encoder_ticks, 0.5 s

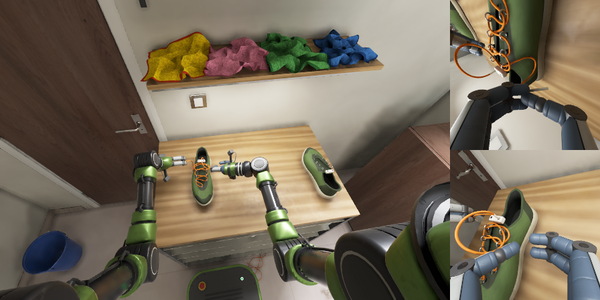R joints 0 4 83 74 -74 46, 602 -49 991, 61 48 -64, 33 -88 -34, 13, tips 0 -16 129, 12 14 131, -12 14 131. L joints 1 13 85 8 -71 -89, 644 114 999, 35 -73 -59, 28 68 -67, 0, tips 0 3 128, 12 -2 131, -12 -1 130. Torso joints 790. Base. Camera 107 -11 1787, 59 -9 -80, -15 -99 0
2042,2099,2997,2895,1201,2572,13,0,-16,129,12,14,131,-12,14,131,2058,2192,3012,2134,1243,1031,0,0,3,128,12,-2,131,-12,-1,130,790,0,0,2048

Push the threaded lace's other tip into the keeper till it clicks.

2042,2099,2996,2895,1201,2572,13,0,-15,129,12,15,130,-12,14,131,2124,2165,2916,2609,1328,994,0,0,-8,120,12,8,124,-12,8,124,790,0,0,2048
